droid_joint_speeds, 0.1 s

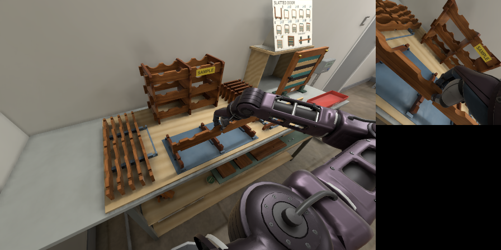R joints 89 112 -86 131 68 -64 38, 328 -427 968, -2 -6 -100, 97 -25 -1, 6, tips 11 30 104, 19 49 105, 5 49 106, -8 36 47, -18 35 43. Torso joints 622. Base. Head -42 42. Camera 112 -59 1350, 56 -49 -67, -66 -75 0

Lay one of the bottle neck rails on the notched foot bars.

[-0.07, -0.01, -0.14, -0.05, -0.11, 0.16, 0.03, 1.00, 0.000, 0.000, 0.000, 0.000, 0.000, 0.000, 0.000, 0.000, 0.000, 0.000, 0.000, 0.000, 0.000, 0.000, 0.000, 0.000, 0.000, 0.000, 0.00, 0.00, 0.00]
